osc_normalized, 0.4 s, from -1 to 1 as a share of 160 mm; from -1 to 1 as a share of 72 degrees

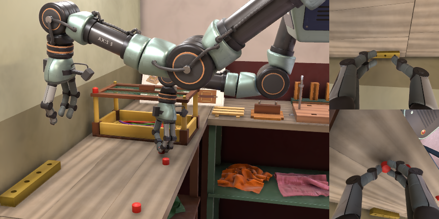R 473 -212 832, 9 16 -98, -71 70 5, 9, tips 0 -12 144, 12 15 146, -12 13 146. L 648 125 1023, 13 -10 -99, 13 99 -8, 32, tips 0 25 145, 12 -24 146, -12 -24 146. Base. Camera 201 964 1278, 21 -94 -26, -98 -22 0

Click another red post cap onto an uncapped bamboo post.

[0.000, 0.002, 0.380, 0.002, 0.005, 0.000, 1.00, 0.000, 0.000, 0.000, 0.000, 0.000, 0.000, 0.000, 0.000, 0.000, 0.000, 0.000, 0.000, 0.000, 0.000, 0.000, 0.49, 0.000, 0.000, 0.000, 0.000, 0.000, 0.000, 0.000, 0.000, 0.000, 0.000, 0.000, 0.000]
